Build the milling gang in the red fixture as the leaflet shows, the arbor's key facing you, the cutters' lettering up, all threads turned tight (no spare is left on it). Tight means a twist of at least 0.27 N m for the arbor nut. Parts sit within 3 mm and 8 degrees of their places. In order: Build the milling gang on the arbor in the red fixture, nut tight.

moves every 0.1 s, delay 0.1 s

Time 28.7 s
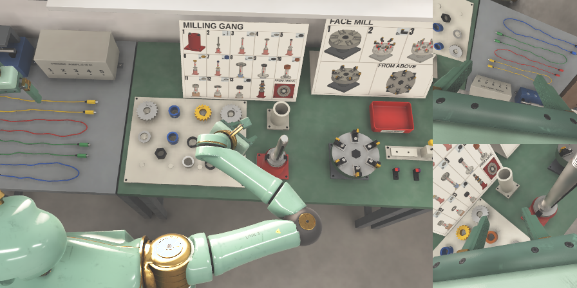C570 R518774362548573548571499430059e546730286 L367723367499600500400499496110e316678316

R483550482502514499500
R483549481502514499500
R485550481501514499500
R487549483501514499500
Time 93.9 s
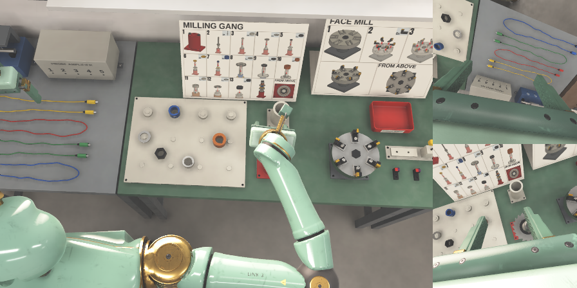C570 R532750359509579561599500485066e548716255 L367723367499600500400499496110e316678316

R458520520
R467532515
R475542511500499501500
R480546509
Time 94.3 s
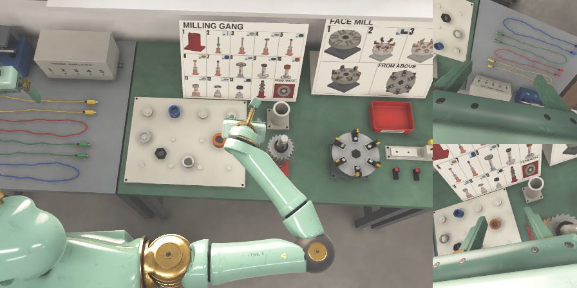C570 R516761367510579561599500485066e548719271 L367723367499600500400499496110e316678316

R481548508
R481548508
R481548508
R482548508
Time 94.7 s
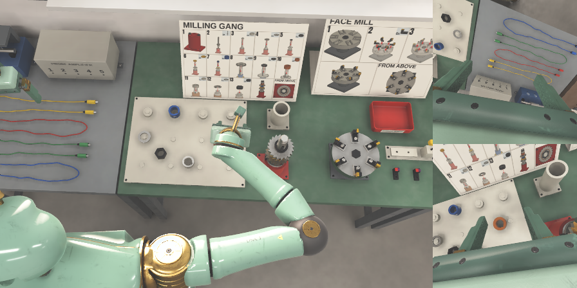C570 R508781371509579561599500485066e547725281 L367723367499600500400499496110e316678316

R483549508
R485549507e490521522
R487548506e489520521
R491542504500500500500
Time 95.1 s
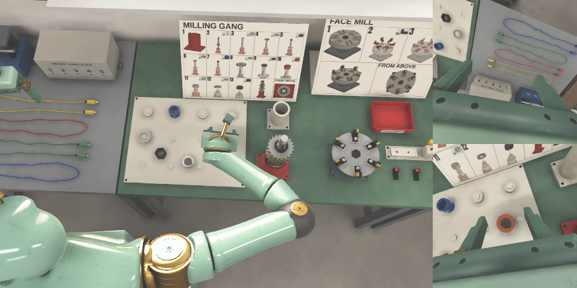C570 R500802375509579561599500486066e543734291 L367723367499600500400499496110e316678316

R496533501
R500518500
R501506499
hold
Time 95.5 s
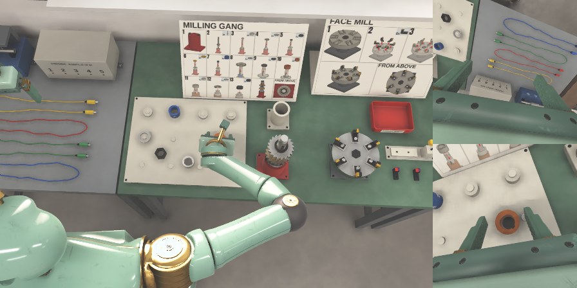C570 R499814376509579561599500486066e540740296 L367723367499600500400499496110e316678316

hold
R500508500
R500516500
R500518499
R501515499
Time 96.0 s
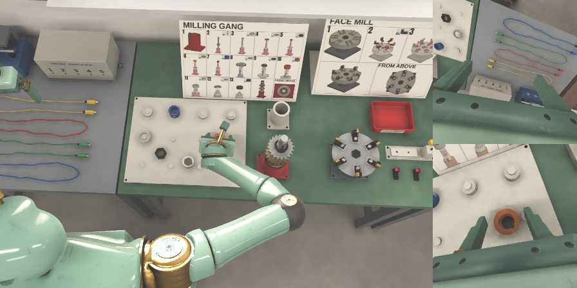C570 R499818376509579561599500486066e539742296 L367723367499600500400499496110e316678316

R500509499
hold
hold
R500499500500500500460
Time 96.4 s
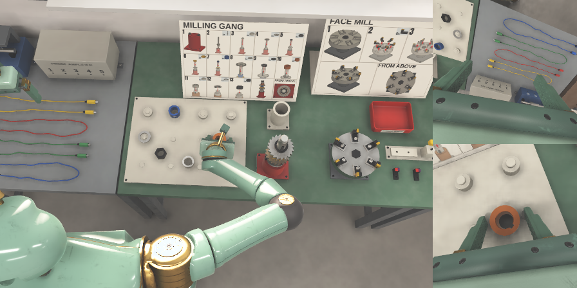C570 R499822376509579561599500486066e539744297 L367723367499600500400499496110e316678316

R500499500500500500460
R500499500500500500460
R500499499500500500490
R500497499500500501490
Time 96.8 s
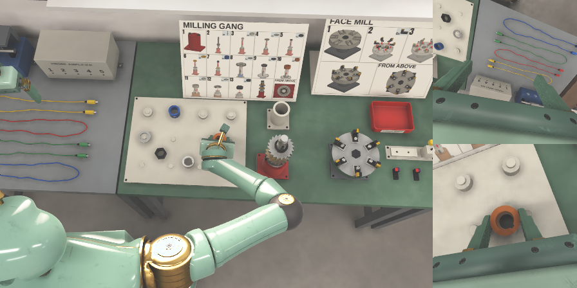C570 R499822376509579561599500486047e539744297 L367723367499600500400499496110e316678316

R501485499500501501490
R502470499500503500500
R505457497500505499500
R510448495500506500500
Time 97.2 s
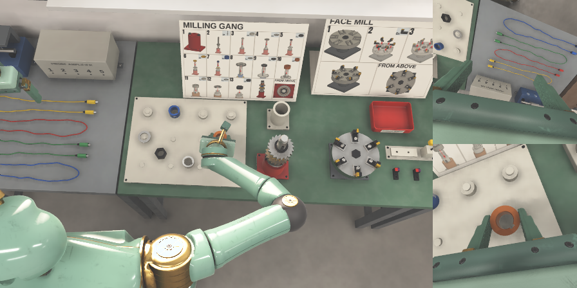C570 R500814375510579560599500483047e540741296 L367723367499600500400499496110e316678316

R516446492500509500500
R521448490500512500500
R524449489500512500500
R525449488500512500500
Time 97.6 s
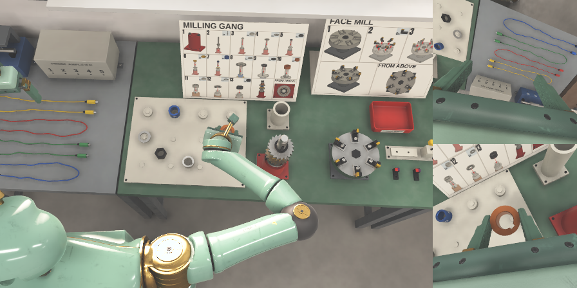C570 R507792372519579558595501469047e544732290 L367723367499600500400499496110e316678316

R526449487500512499500
R526450487500512499500
R525450488500512500500
R526450488500512500500
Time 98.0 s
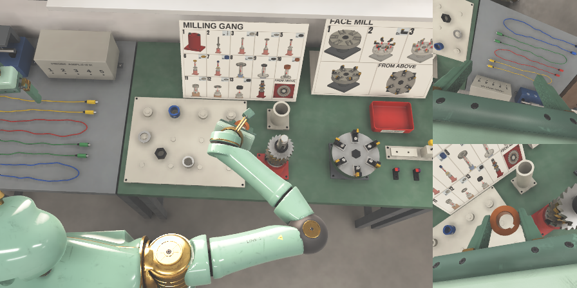C570 R517770366528579554588500453047e547724281 L367723367499600500400499496110e316678316

R529452486500513499500
R534458483500513499500
R541472479500511499500
R546486477500509500500
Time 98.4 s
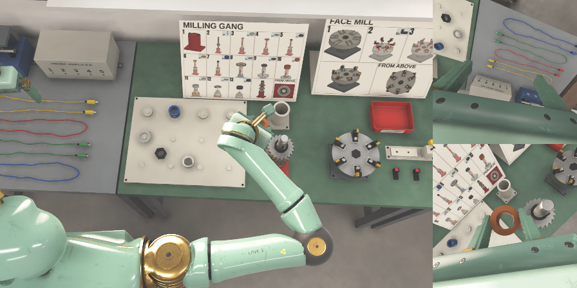C570 R530752360538579548579500438047e548720275 L367723367499600500400499496110e316678316

R540496480500506500500
R529500485500504499500e500498476
R515501492500502499500
hold
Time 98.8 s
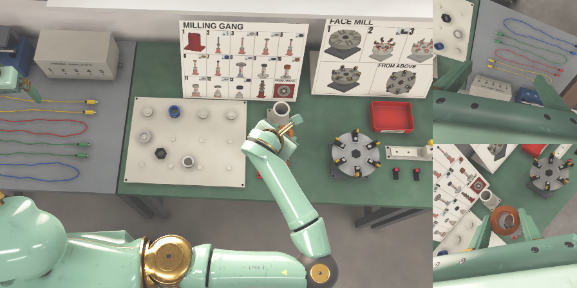C570 R545751352542579545573500432047e548717262 L367723367499600500400499496110e316678316

hold
R500499499
R500500499
R500507499
R500514500
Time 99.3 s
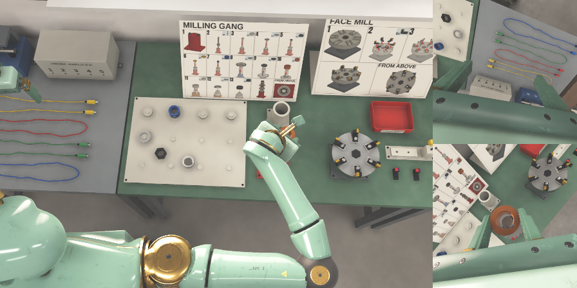C570 R546752352542579545573500432047e548717260 L367723367499600500400499496110e316678316

R500517500
R499516499
R499514499
R499514499
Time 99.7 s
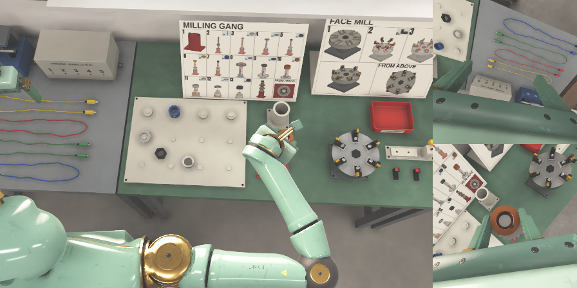C570 R546759352542579545573500432047e548717260 L367723367499600500400499496110e316678316

R500517500
R500520500
R500516499
R500510499
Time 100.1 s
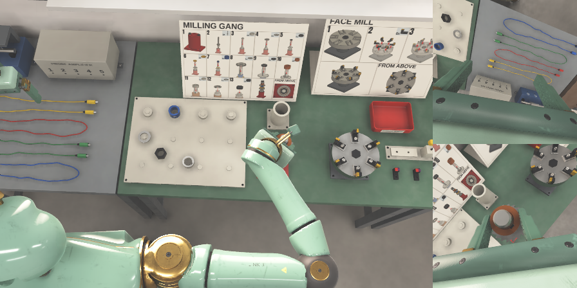C570 R546767352542579545573500432047e548717260 L367723367499600500400499496110e316678316

R499505500
hold
hold
hold
R500501500500500501515
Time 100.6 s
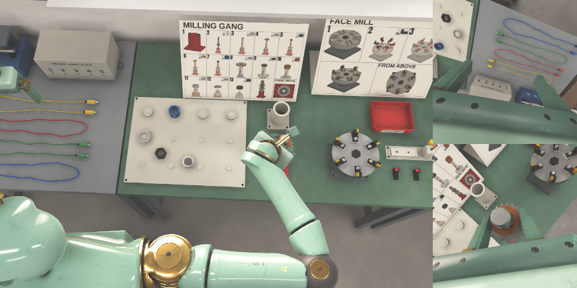C570 R546768352542579545573500432047e548717260 L367723367499600500400499496110e316678316

R500498500
R500488500
R500476499
R499463499
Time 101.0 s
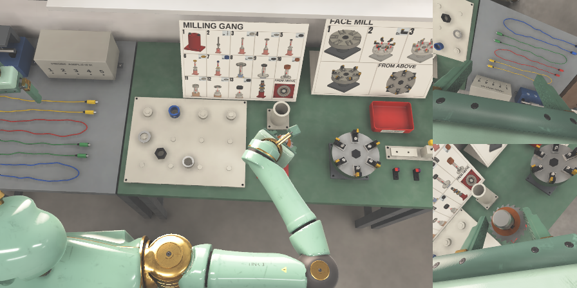C570 R546765352542579545573500432062e548717260 L367723367499600500400499496110e316678316

R495456500500499500497
R479467506500494500500
R462483513500489499500
R452496516500486499500
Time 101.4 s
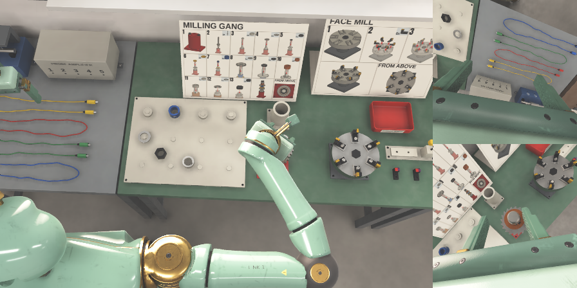C570 R540751354539579548577500436059e548716261 L367723367499600500400499496110e316678316

R450505517500484500500
R453515518500484500500
R457524518500484500500
R462533516500484501500
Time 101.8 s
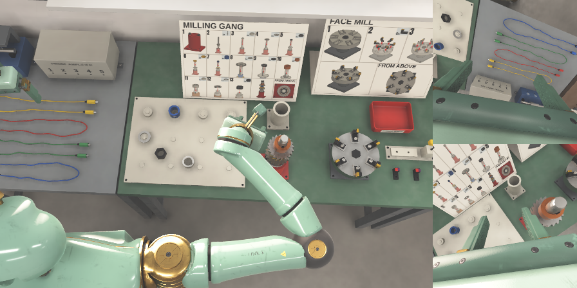C570 R519754362528579555590500455059e548719273 L367723367499600500400499496110e316678316

R465538514500485501500
R466540510501486500500
R465540507501486500500
R465539502500486500500e496509516
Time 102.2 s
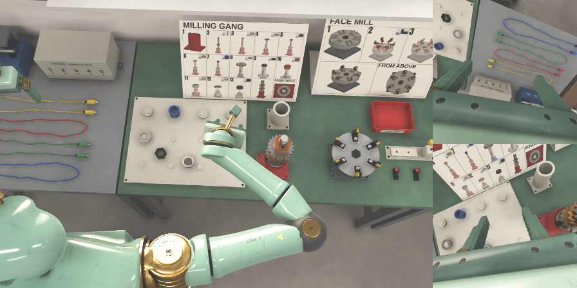C570 R504771368515579560597500476059e547724282 L367723367499600500400499496110e316678316

R464539497500486501500e495511514
R463537492501486501500e494514513
R463538486500486500500
R463536483500487500500
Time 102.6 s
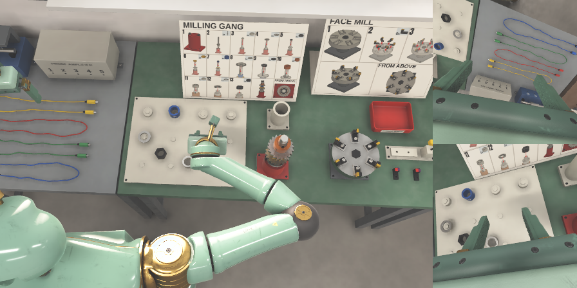C570 R488788366502579561600500496059e545730289 L367723367499600500400499496110e316678316

R464536481500487501500
R468537482500487501500
R473537485500488500500
R482535490500491500500
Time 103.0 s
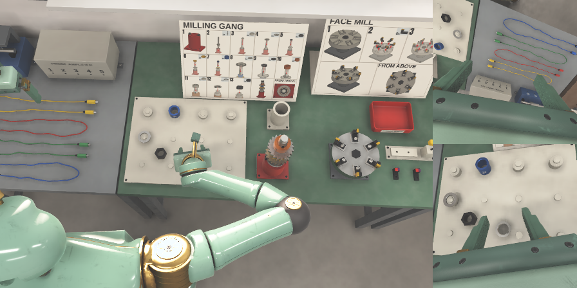C570 R474804359490579561599500516059e541738294 L367723367499600500400499496110e316678316

R490530494500494500500
R496517497
hold
R501500500
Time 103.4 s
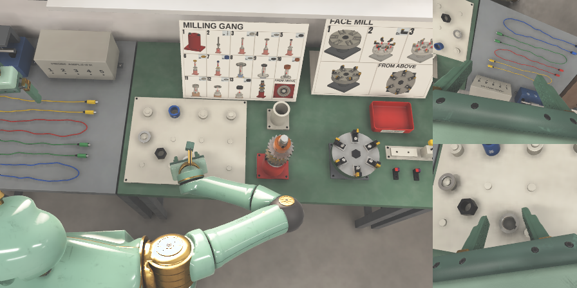C570 R470814357486579560597500523059e539745296 L367723367499600500400499496110e316678316

hold
R500501500
R501508499
R502516499
R501518499
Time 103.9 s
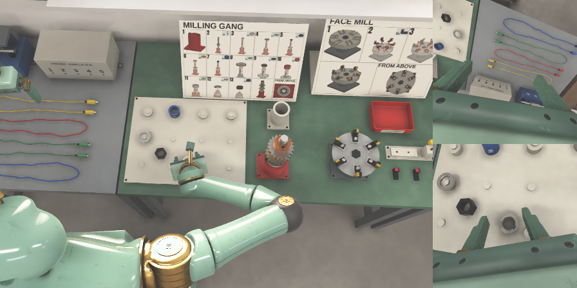C570 R470816357486579560597500523059e539745296 L367723367499600500400499496110e316678316

R501516499
R500509499
R500503499
hold
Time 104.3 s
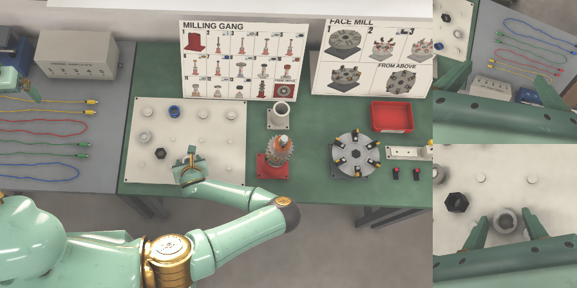C570 R471822357486579560597500523059e538748296 L367723367499600500400499496110e316678316

R500499500500500501460
R500499500500500501460
R500500500500500500460
R500500500500500499490
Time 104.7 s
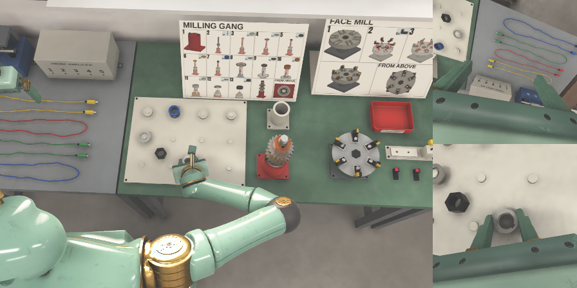C570 R471822357485579560597501523040e538748296 L367723367499600500400499496110e316678316

R500498500500501500490
R501487500500502500490
R502473500500504500500
R508462503500506500500
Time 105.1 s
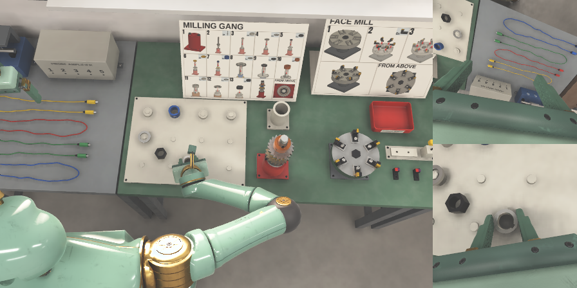C570 R471820357487579560598500521040e538747296 L367723367499600500400499496110e316678316

R515456506500509500500
R523457510500512500500
R530462513500514500500
R536464516500515500500
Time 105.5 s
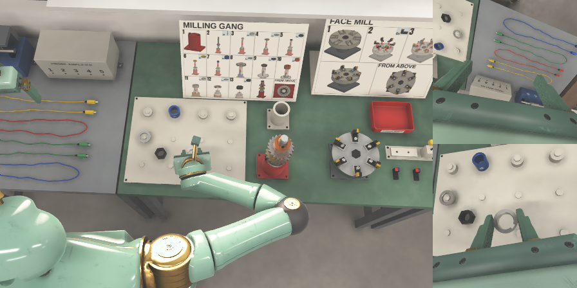C570 R477803359494579561600500509040e541739293 L367723367499600500400499496110e316678316

R538465516500516499500
R539465513500516499500
R539464510501516500500
R540462505501515500500
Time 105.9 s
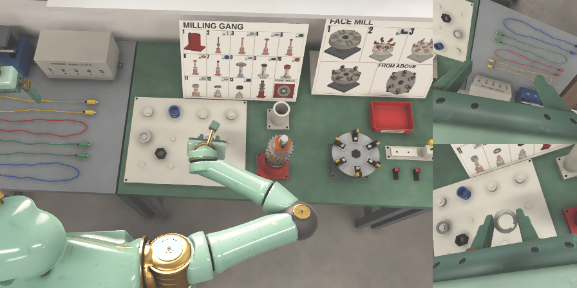C570 R493788365509579561599500486040e544731289 L367723367499600500400499496110e316678316

R539462500500515499500
R538461495500516499500
R536461490500516500500
R535461486500516500500
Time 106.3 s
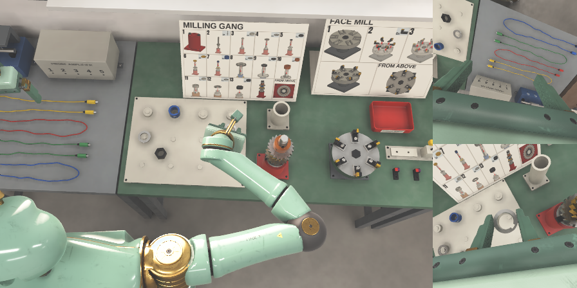C570 R509772366522579558593500464040e547724282 L367723367499600500400499496110e316678316

R534462483499517500500
R534466481499518500500
R536472482500518499500
R542481484500516499500
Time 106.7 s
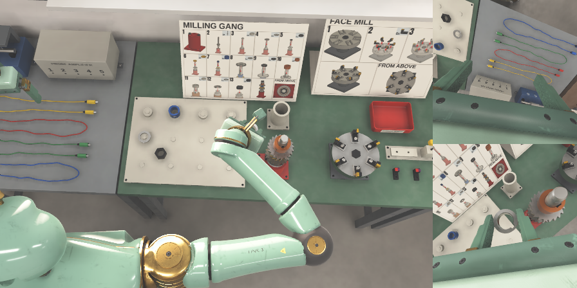C570 R524756359535579550581501442040e548720274 L367723367499600500400499496110e316678316

R546490486500513499500
R541498489500509500500e501499479
R531502493500506500500e500500485
R516501497500504499500
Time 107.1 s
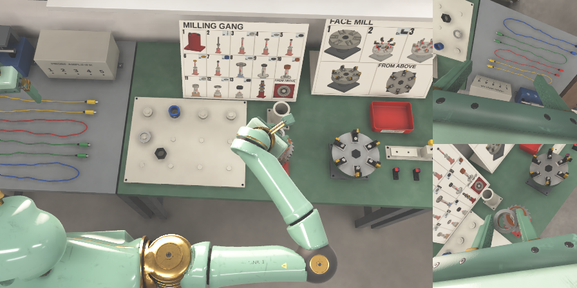C570 R542751353544579543569501428040e549718265 L367723367499600500400499496110e316678316

hold
hold
hold
R500500499
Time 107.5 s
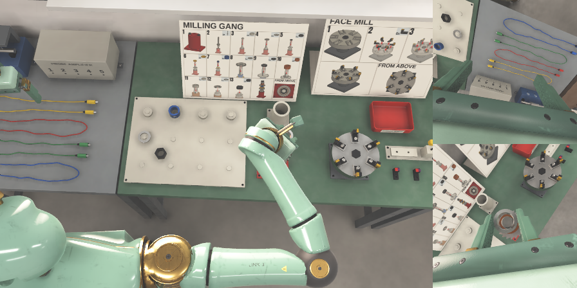C570 R546751352546579541566500425040e549717264 L367723367499600500400499496110e316678316

hold
R500504500
R500512500
R500517499
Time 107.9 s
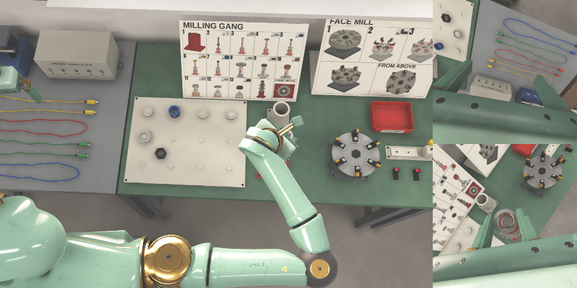C570 R546752352546579541566500425040e549717263 L367723367499600500400499496110e316678316

R500516499
R499513499
R499510499
R500510499
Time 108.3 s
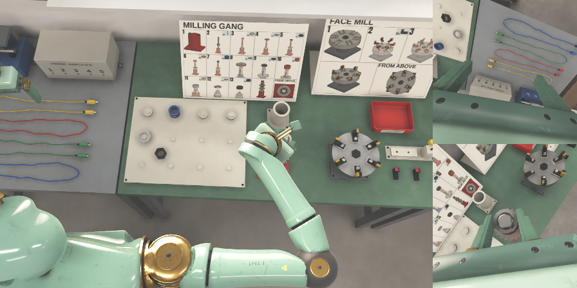C570 R546759352546579541566500425040e549717263 L367723367499600500400499496110e316678316

R500509500
R500506500
hold
R500502499
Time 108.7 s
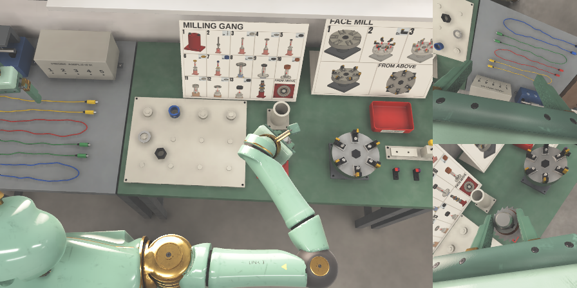C570 R546762352546578541566500425040e549717263 L367723367499600500400499496110e316678316

hold
hold
R500501499499500501515
R500497500
R500486500
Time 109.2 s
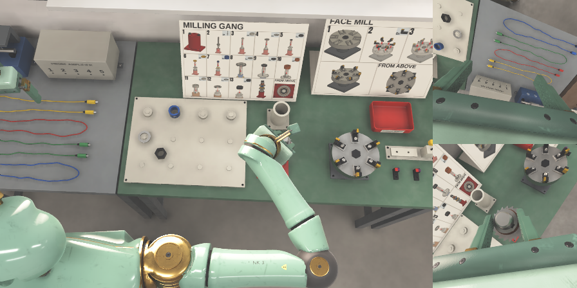C570 R546763352546579541566500425054e548717263 L367723367499600500400499496110e316678316

R497474500500499500508
R485471503500497500500
R470474508500495500500
R457485513500492500500
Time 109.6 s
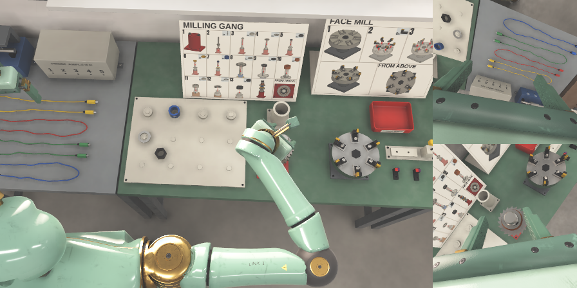C570 R542752353545579542569500427063e549717264 L367723367499600500400499496110e316678316

R449497516500490500500
R446507517500489500500
R446513518500489500500
R448519518500489500500
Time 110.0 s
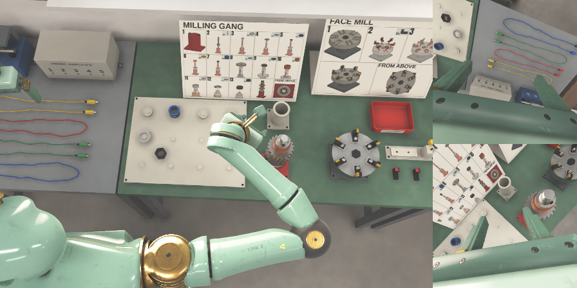C570 R520752360538579548579500438063e548720279 L367723367499600500400499496110e316678316

R450524517500489500500
R452528516500489500500e487513535
R452529514501489500500
R452529511501489501500
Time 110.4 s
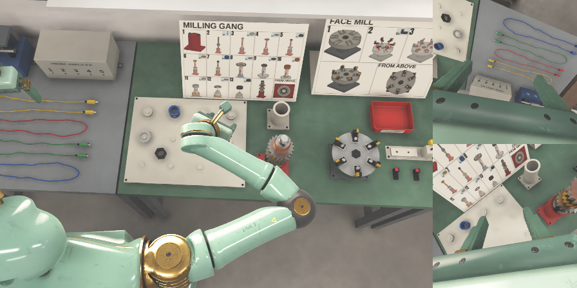C570 R499763368530579554587499451063e542727296 L367723367499600500400499496110e316678316

R451530508500489501500
R451530506500489500500
R450530505500489500500
R451530505500489501500
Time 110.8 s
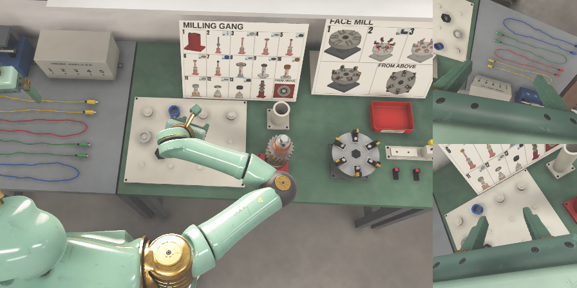C570 R478776372521579558594499466063e534735310 L367723367499600500400499496110e316678316

R451530506500489501500
R451530507501489500500
R451530508501488500500
R451530509500488501500
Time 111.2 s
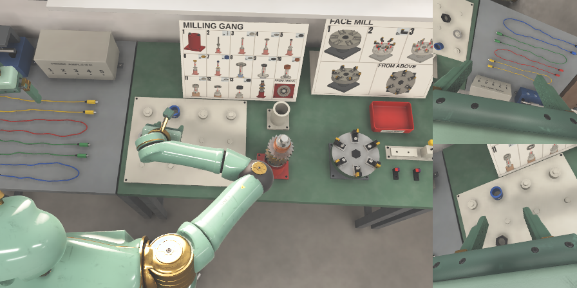C570 R457789375512579561598500482063e521745320 L367723367499600500400499496110e316678316

R452530509500488501500
R455532509501488500500
R460535508501488500500
R473535505500490501500
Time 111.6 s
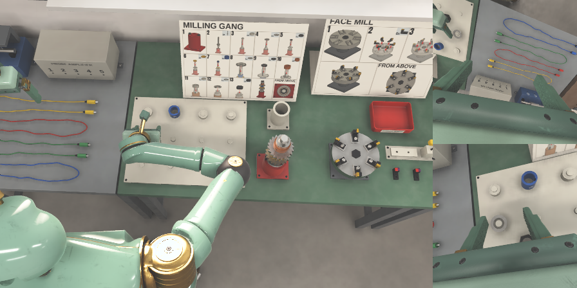C570 R436803379501579562600499499063e507755326 L367723367499600500400499496110e316678316

R486532502500493501500
R495519501
hold
R501501500
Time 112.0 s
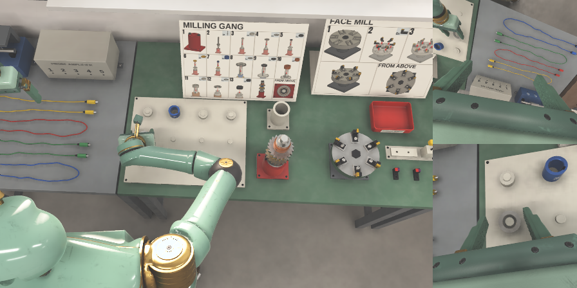C570 R430814380496579561600500507063e501760327 L367723367499600500400499496110e316678316

hold
R501501500
R503506501
R504513501
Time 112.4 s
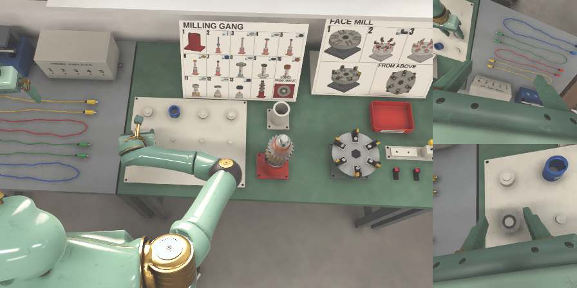C570 R431815380495579561600500507063e502760326 L367723367499600500400499496110e316678316

R503516500
R501515500
R500509499
hold
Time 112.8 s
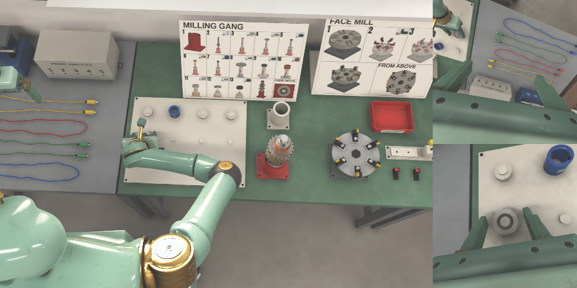C570 R432821381495579561600500507063e501762325 L367723367499600500400499496110e316678316

hold
R500499500500500500460
R500499500500500500460
R500499500500500500460
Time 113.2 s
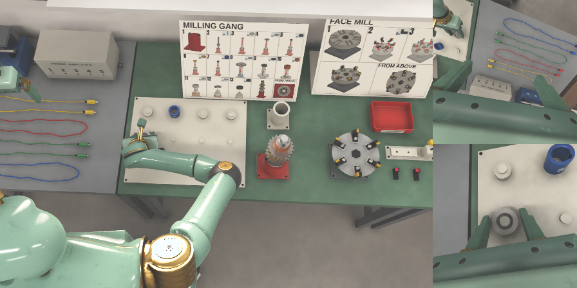C570 R432821381495579561600500507044e501762325 L367723367499600500400499496110e316678316

R500499500500500500490
R501497499500500500490
R501486499500501500490
R503472499500503500500
R512461497500504500500
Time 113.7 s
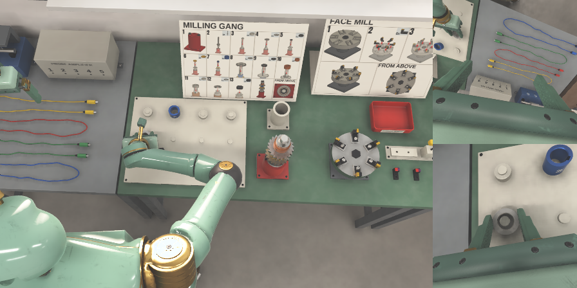C570 R432819381496579561600500507043e502762325 L367723367499600500400499496110e316678316

R522456495500506500500
R533459492500507500500
R542466490500508499500
R547470490500509499500
